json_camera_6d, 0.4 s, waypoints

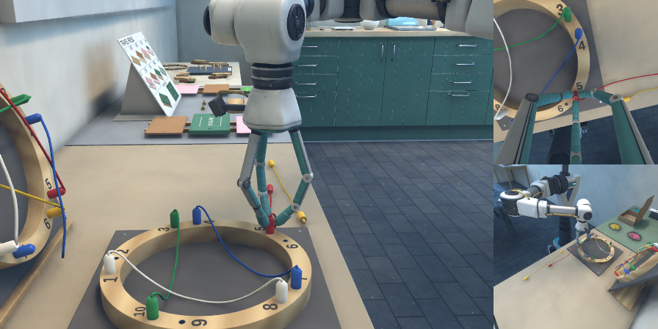R 36 82 749, 0 95 32, 69 -24 68, 11, tips 0 -12 199, 10 6 199, -11 6 199. Base. Camera 1145, 0 -95 -32
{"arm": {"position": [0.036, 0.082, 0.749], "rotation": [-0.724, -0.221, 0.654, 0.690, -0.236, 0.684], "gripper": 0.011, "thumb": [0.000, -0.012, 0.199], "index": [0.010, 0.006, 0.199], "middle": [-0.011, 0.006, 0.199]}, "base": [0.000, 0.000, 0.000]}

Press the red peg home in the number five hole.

{"arm": {"position": [0.049, 0.019, 0.754], "rotation": [-0.514, -0.382, 0.769, 0.847, -0.080, 0.526], "gripper": 0.022, "thumb": [0.000, -0.018, 0.199], "index": [0.015, 0.009, 0.199], "middle": [-0.015, 0.009, 0.199]}, "base": [0.000, 0.000, 0.000]}
